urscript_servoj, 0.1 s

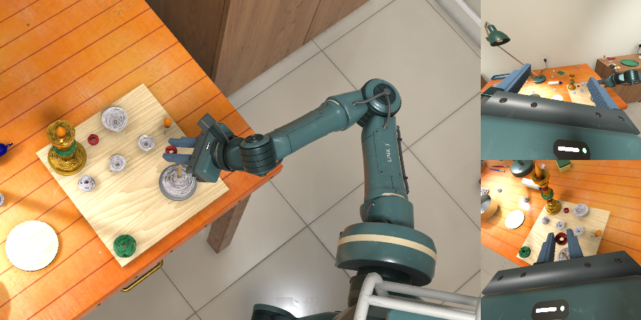R joints 37 80 -26 130 -130 72 55, 483 -360 179, 78 -10 -62, -13 -99 0, 23. L joints 82 36 -24 120 -109 71 11, 435 83 494, 66 -74 -7, -73 -62 -29, 110. Torso joints 253. Base. Camera 410 213 1687, -4 -36 -93, -97 -19 12
servoj([0.6374, 1.3902, -0.4504, 2.2667, -2.2707, 1.2536, 0.9529]) # right
rq_move(201) # right
servoj([1.4244, 0.6321, -0.4184, 2.1019, -1.8973, 1.2442, 0.1979]) # left
rq_move(0) # left
set_torso([0.253])
set_base([0.000, 0.000, 0.0000])

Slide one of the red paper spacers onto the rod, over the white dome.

servoj([0.6408, 1.3929, -0.4478, 2.2940, -2.2713, 1.2856, 0.9772]) # right
rq_move(210) # right
